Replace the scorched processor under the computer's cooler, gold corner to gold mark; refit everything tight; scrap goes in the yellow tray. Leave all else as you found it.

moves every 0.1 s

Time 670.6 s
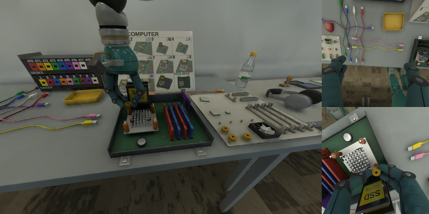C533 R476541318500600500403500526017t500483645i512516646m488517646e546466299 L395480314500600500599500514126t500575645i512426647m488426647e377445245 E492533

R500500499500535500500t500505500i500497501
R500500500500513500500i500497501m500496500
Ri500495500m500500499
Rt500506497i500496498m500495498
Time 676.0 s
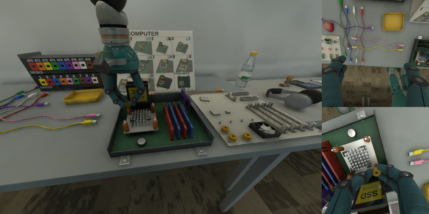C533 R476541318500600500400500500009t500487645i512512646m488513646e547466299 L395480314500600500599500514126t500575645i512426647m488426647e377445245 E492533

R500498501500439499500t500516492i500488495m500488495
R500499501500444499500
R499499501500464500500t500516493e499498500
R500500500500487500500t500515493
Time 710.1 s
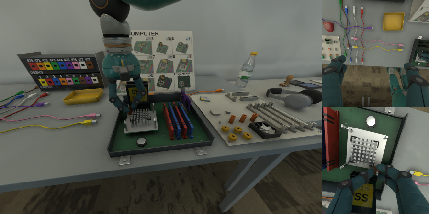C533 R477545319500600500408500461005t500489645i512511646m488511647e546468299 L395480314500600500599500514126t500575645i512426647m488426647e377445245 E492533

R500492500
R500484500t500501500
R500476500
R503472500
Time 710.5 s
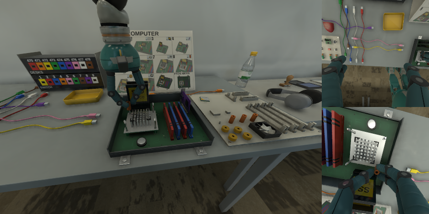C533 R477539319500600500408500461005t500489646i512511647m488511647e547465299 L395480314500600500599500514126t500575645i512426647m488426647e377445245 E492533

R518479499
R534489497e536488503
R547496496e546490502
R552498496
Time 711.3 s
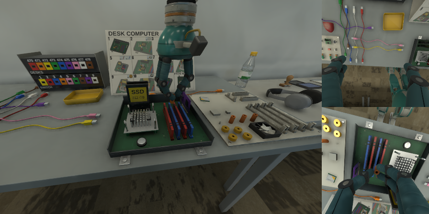C533 R512533316500600500408500461005t500489646i512510647m488511647e583459297 L395480314500600500599500514126t500575645i512426647m488426647e377445245 E492533

R552500496
R553501496
R552504495
R549508496
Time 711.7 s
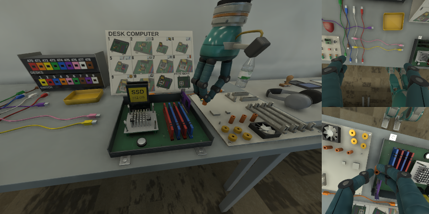C533 R535533314500600500408500461005t500489646i512510647m488511647e603456288 L395480314500600500599500514126t500575645i512426647m488426647e377445245 E492533

R538518497
R526528498
R513526499e505508497
R505518501
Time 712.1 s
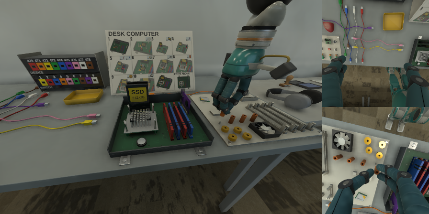C533 R547543312500600499408499461005t500489646i512510647m488511647e611459283 L395480314500600500599500514126t500575645i512426647m488426647e377445245 E492533

R500509501
hold
hold
hold
R500504500
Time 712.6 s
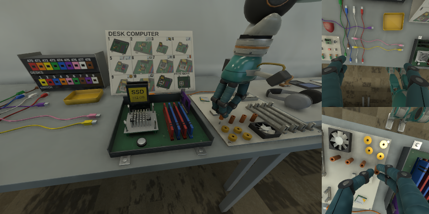C533 R547545313500600500408500461005t500489646i512510647m488511647e611460283 L395480314500600500599500514126t500575645i512426647m488426647e377445245 E492533

R500508500
R500510499
R500509500
R500508500
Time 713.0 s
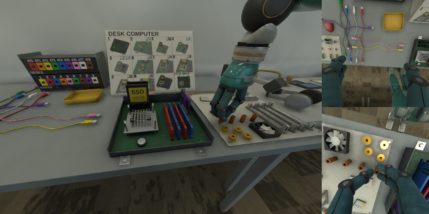C533 R547549312500600500408500461005t500489646i512510647m488511647e610462283 L395480314500600500599500514126t500575645i512426647m488426647e377445245 E492533

R500506500
R500504500
hold
hold
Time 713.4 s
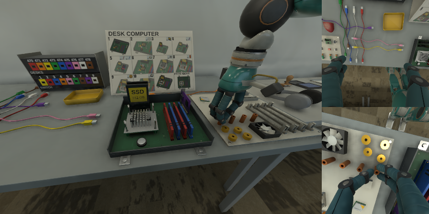C533 R547551312500600500408500461005t500489646i512510647m488511647e610463284 L395480314500600500599500514126t500575645i512426647m488426647e377445245 E492533

hold
Rt500492500i500508500m500507500
Rt500491500i500509500m500509500
hold
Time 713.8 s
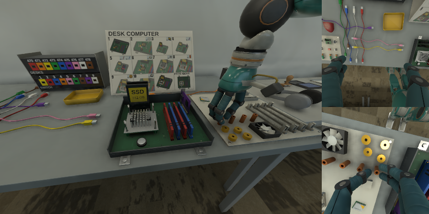C533 R547551312500600500408500461018t500482646i512517647m488517647e610463284 L395480314500600500599500514126t500575645i512426647m488426647e377445245 E492533

hold
hold
hold
R499500500
hold
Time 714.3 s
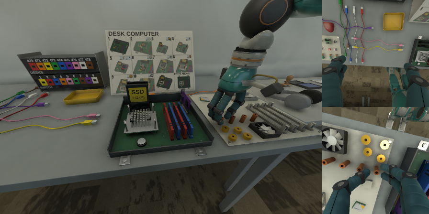C533 R547551312500600500408500461023t500480646i512519647m488520647e610463284 L395480314500600500599500514126t500575645i512426647m488426647e377445245 E492533

R499500500
R498500499
hold
hold
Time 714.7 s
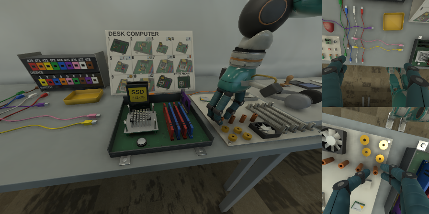C533 R547551312500600500408500461023t500480646i512519647m488520647e610463284 L395480314500600500599500514126t500575645i512426647m488426647e377445245 E492533

R500495500t500492500i500507500m500507500
R500488500t500484500i500516500m500515500
R500477500t500481500i500519500m500519500
R499466499
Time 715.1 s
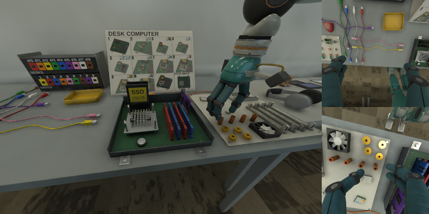C533 R547544312500600500408500461055t500463646i512535647m488535647e611461283 L395480314500600500599500514126t500575645i512426647m488426647e377445245 E492533

R491464499500501500500t500493499
R478470499500503500500e485485509
R462480499500505500500
R451491499500506500500i500501500
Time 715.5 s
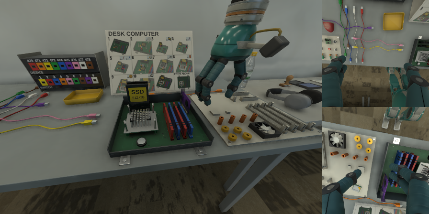C533 R535532312500600500406500466064t500459645i512539647m488540647e605455286 L395480314500600500599500514126t500575645i512426647m488426647e377445245 E492533

R446498498500507500500
R445500497500507500500
R445500498500507500500
R445500498500507500500e450503516
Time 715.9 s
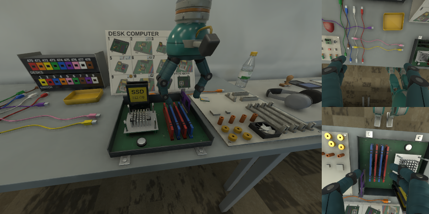C533 R511532311500600500403500476064t500459645i512540647m488540647e586458296 L395480314500600500599500514126t500575645i512426647m488426647e377445245 E492533

R445500498500507501500e448502512
R446501498500508501500e449503508
R453508498500507500500
R465519498
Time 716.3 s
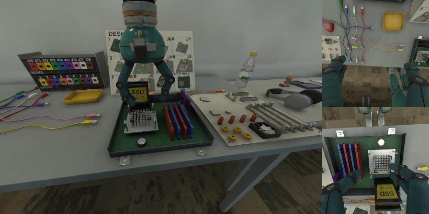C533 R490535310501600499401501486064t500459645i512540647m488540647e564460300 L395480314500600500599500514126t500575645i512426647m488426647e377445245 E492533

R479526499501501501500
R492526500
R499523500
R501519500500500500500
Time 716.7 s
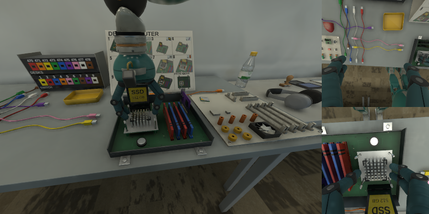C533 R486545310500600500401500487064t500459645i512540647m488540647e558467300 L395480314500600500599500514126t500575645i512426647m488426647e377445245 E492533

R500513500t500505500i500495500m500495500
R499506500
R500502500t500505500i500495500m500495500
Rt500505500i500495500m500495500
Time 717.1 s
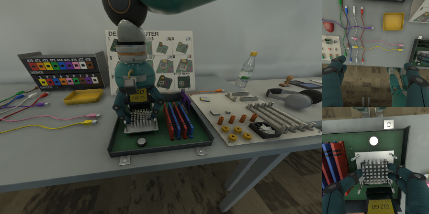C533 R486548310500600500401500487054t500464645i512535647m488535647e557469300 L395480314500600500599500514126t500575645i512426647m488426647e377445245 E492533

Rt500505500i500495500m500495500
Rt500500501i500499500m500499500
Rt500508499i500494499m500494499
Rt500517496i500488497m500487497
Rt500523493i500482496m500482496
hold
Rt500523493i500481495m500481495
R500497500i500481496
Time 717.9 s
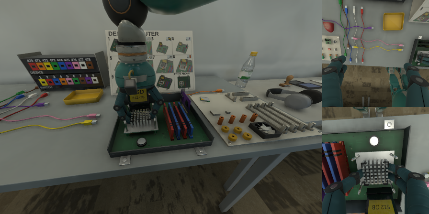C533 R486548310500600500401500487049t500467645i512533646m488533647e557469300 L395480314500600500599500514126t500575645i512426647m488426647e377445245 E492533

R500492500
R500487500
R500485500
R500482500
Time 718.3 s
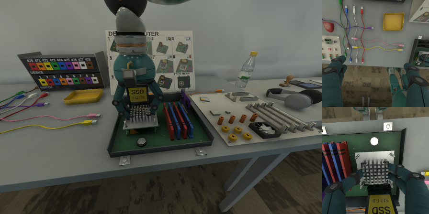C533 R486543310500600500401500487048t500467645i512533647m488533647e558466300 L395480314500600500599500514126t500575645i512426647m488426647e377445245 E492533

R500478500e501485500
R497476499e499483500
R492475496
R480480490
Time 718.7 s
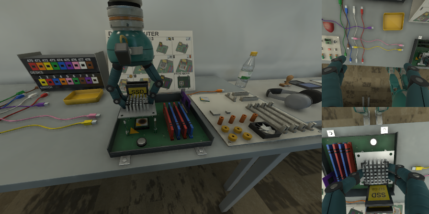C533 R485534309500600500401500487048t500467645i512533647m488533647e557460300 L395480314500600500599500514126t500575645i512426647m488426647e377445245 E492533

R463489484
R451497479
R447500477
R451506478e452504486
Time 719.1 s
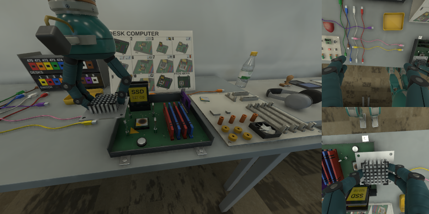C533 R469531303501600500401500487048t500467645i512533647m488533647e539461298 L395480314500600500599500514126t500575645i512426647m488426647e377445245 E492533

R458516481e458509485
R471527487e470517488
R486539494e484524493
R496538499e493522496
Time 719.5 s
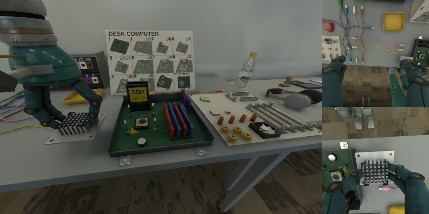C533 R453542296501600500401501487048t500467645i512533647m488533647e526467292 L395480314500600500599500514126t500575645i512426647m488426647e377445245 E492533

R500531500e497518497
R500521500e499512498
R500515500e499509498
R500509500
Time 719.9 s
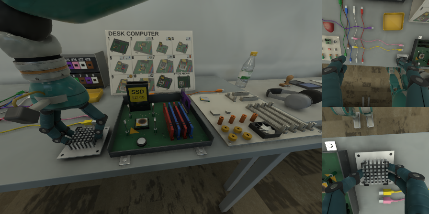C533 R453553295500600500401500487048t500467645i512533647m488533647e524474291 L395480314500600500599500514126t500575645i512426647m488426647e377445245 E492533

hold
R500501500
hold
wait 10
Rt500512497i500490498m500491498 Lt500492500i500509500m500509500
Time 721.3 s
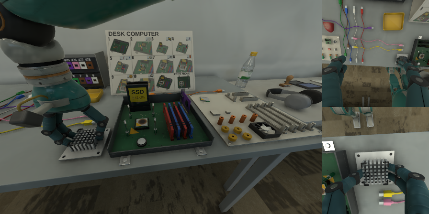C533 R453554295500600500401500487049t500467645i512533647m488533647e524474291 L395480314500600500599500514126t500575646i512426647m488426647e377445245 E492533

Rt500499500i500499500m500499500 Lt500488500i500512500m500512500
Rt500499500i500501500m500501500 Lt500489500i500511500m500511500
Rt500498500i500503500m500503500 Lt500491500i500511500m500511500
Rt500497500i500504500m500504500 Lt500493500i500511500m500511500
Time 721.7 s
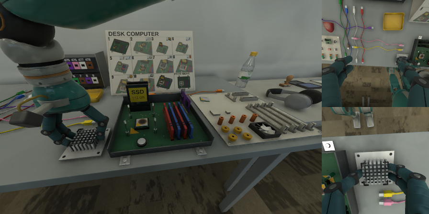C533 R453554295500600500401500487053t500465645i512534647m488534647e524474291 L395480314500600500599500514104t500562646i512440647m488440647e377445245 E492533

R500498500500501500500t500494500i500506500m500506500 Lt500494500i500511500m500511500
R500491500 Lt500494500i500511500m500511500
R500482500i500503500m500503500 Lt500494499i500511496m500511496
R500472500t500499500 Lt500493499i500511492m500511492
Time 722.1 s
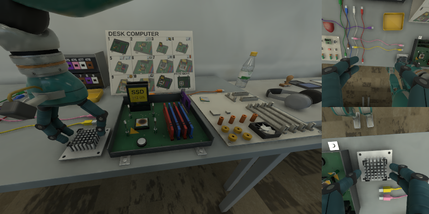C533 R453549295500600500401500487064t500459645i512540647m488540647e525472292 L395480314500600500599500514078t500553646i512457645m488457645e377445245 E492533

R501465500 Lt500492500i500513485m500513485
R507461502 Lt500491497i500512488m500512488
R515462504e518474509 L501501500500501500500t500490493i500511492m500511492
R530475509e531480512 L508504499500504500500t500491490i500509497m500509497
